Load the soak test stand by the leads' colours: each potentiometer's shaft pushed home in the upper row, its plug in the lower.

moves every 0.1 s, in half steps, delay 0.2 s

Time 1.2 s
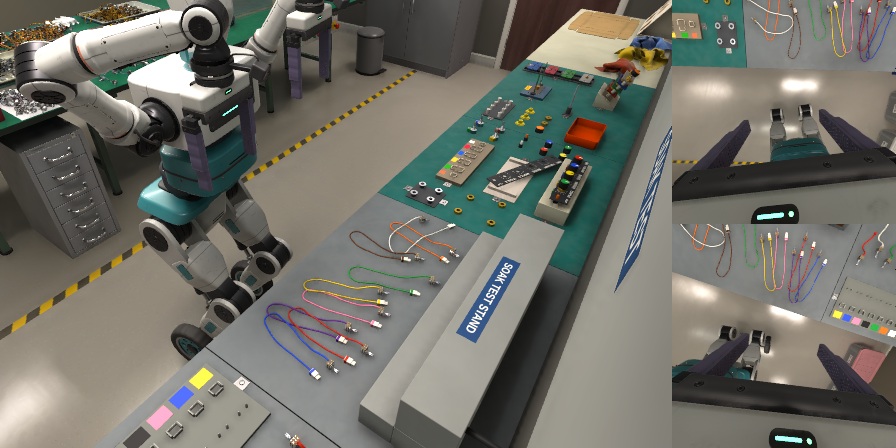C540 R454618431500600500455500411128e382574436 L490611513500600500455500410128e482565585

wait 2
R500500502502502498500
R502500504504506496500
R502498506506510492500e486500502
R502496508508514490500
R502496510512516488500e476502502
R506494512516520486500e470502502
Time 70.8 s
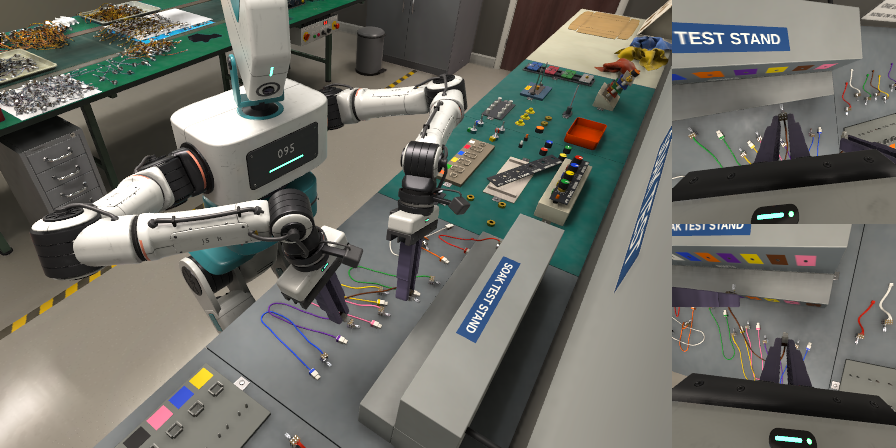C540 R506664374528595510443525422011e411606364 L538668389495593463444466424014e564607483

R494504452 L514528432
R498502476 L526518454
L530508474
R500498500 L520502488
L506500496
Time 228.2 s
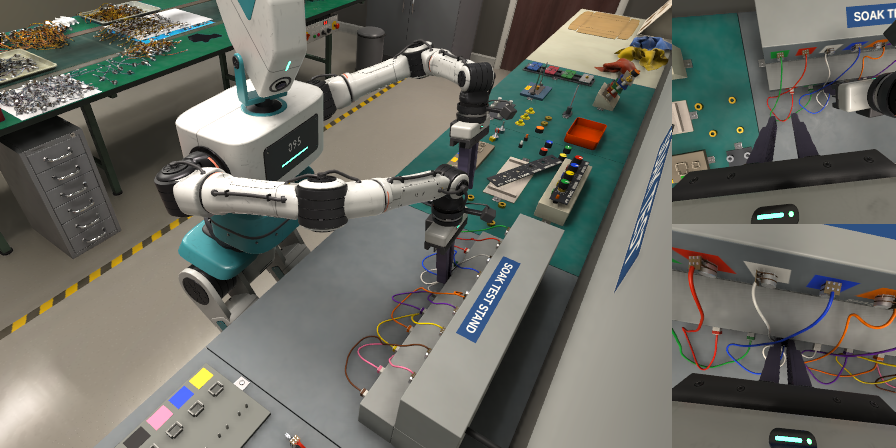C540 R571695433512599492442500419011e499615401 L586660474506598479441487420028e565611559

hold
hold
R500496498
R498478500
R494456502
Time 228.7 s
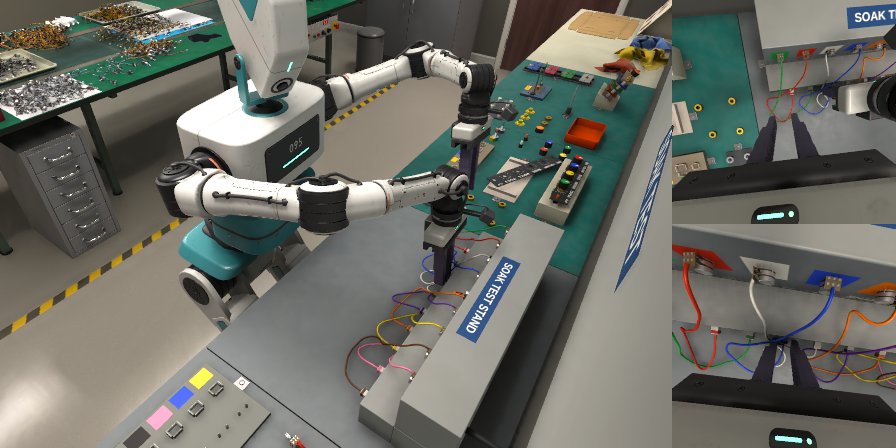C540 R570696433511599492441500419024e499615401 L586660473506598479441487420028e565611559

R486436500e486458494
R476426494500500500540 L496500498500500498540
R458430478498500496540 L478496488500500494540
R442440464496500494540 L460490476500500490540
R432448454494500494540 L440484462502500486540
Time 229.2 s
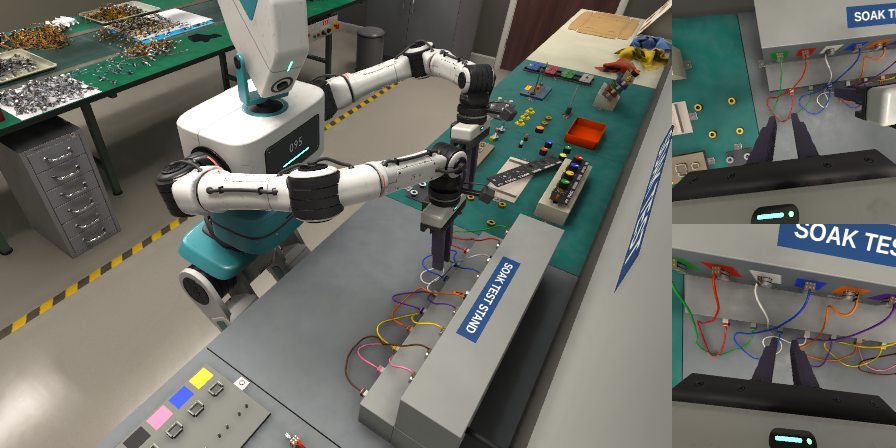C540 R564679431513599491441500419030e493605396 L584660472508598479441488420028e565610558

R430456452494498494540e432458442 L428482456502498484540
R428458450494498494540e426460446 L424482454502498484540e498458452
R428458450494500494537 L430482458502500484540e494454448
R430456450494500494500 L444486468502500488539
R430458452494500494500 L462492478500500492500
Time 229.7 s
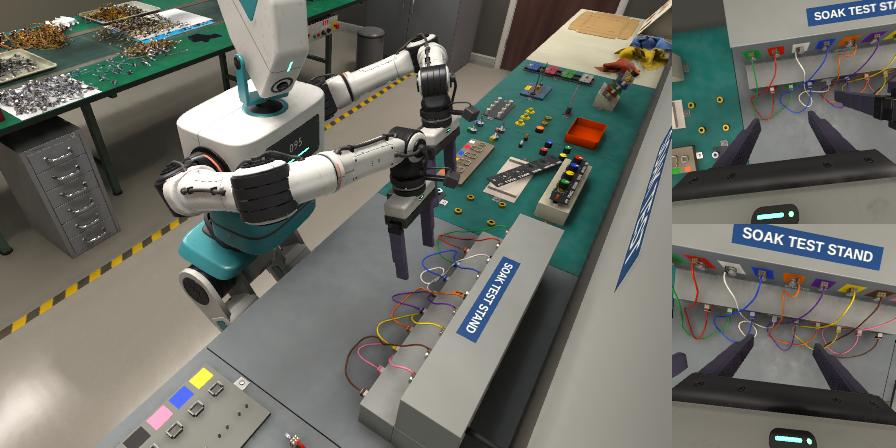C540 R545666418520597486442500419128e474593380 L566655461523595481441499420108e564601547

R436462456496500494500 L480496488
R444466460496500496500
R458474468496500498500 L500500498
R472482480498500498500
R484492490
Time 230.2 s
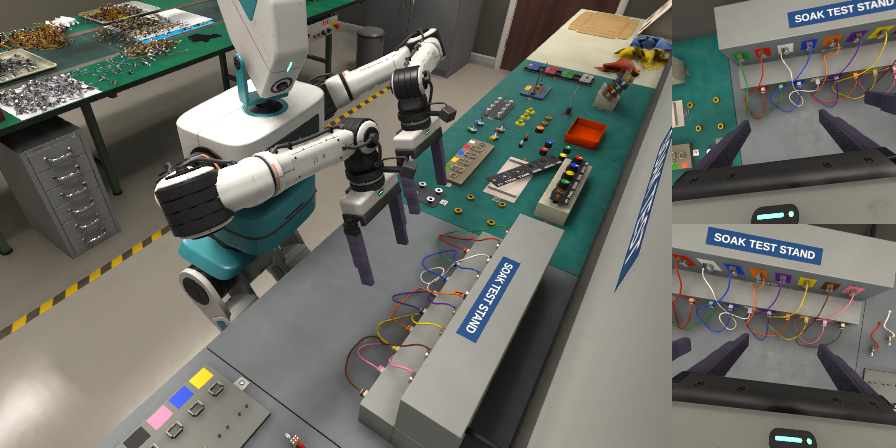C540 R528656407526595482442500418128e454591370 L560654458527595481441501420127e564598542

R494498496
hold
hold
hold
hold
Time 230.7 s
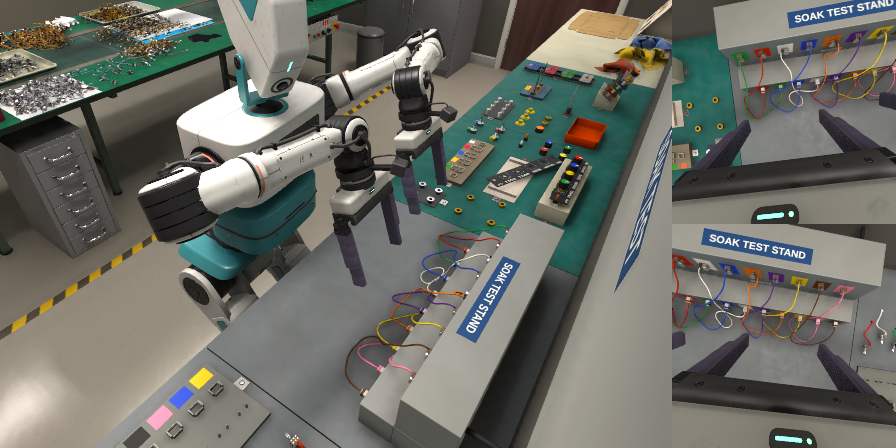C540 R526655405527595481442500418128e452591369 L560654458526595481441501420127e564598542

hold
hold
hold
hold
hold
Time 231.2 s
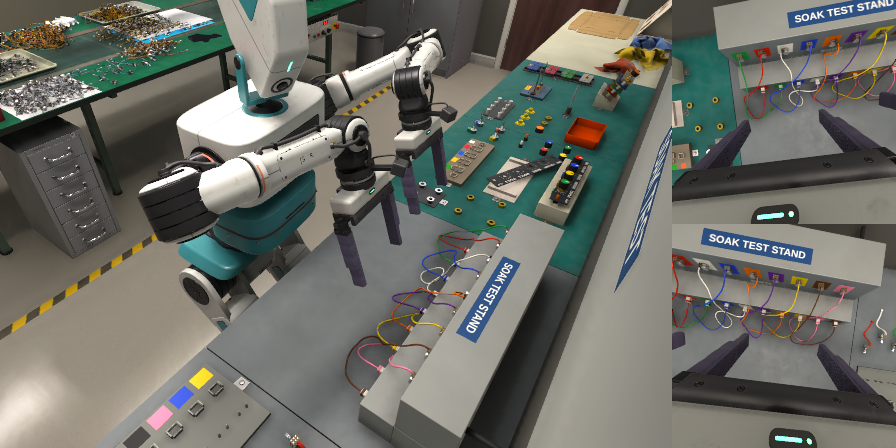C540 R526655405526595481442500418128e452591369 L560654458526595481441501420127e564598542

hold
hold
hold
hold
hold
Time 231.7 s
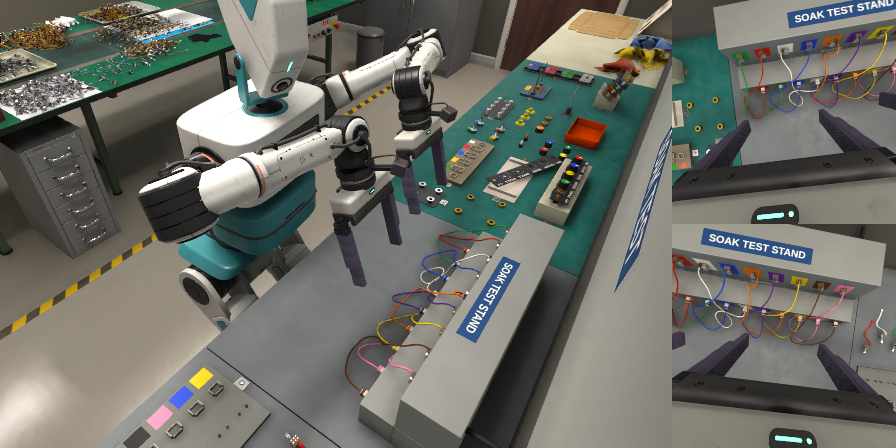C540 R526655405526595481442500418128e452591369 L560654458526595481441501420127e564598542

done
